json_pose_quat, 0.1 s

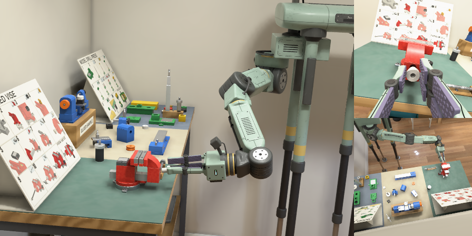R 535 658 869, 99 0 -13, 2 -98 17, 22. Base. Camera 412 2022 1355, 9 -97 -24, -99 -10 4
{"arm": {"position": [0.535, 0.658, 0.869], "rotation": [0.058, 0.750, 0.066, 0.655], "gripper": 0.022}, "base": [0.000, 0.000, 0.000]}

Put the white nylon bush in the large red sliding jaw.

{"arm": {"position": [0.538, 0.658, 0.869], "rotation": [0.060, 0.750, 0.064, 0.655], "gripper": 0.000}}
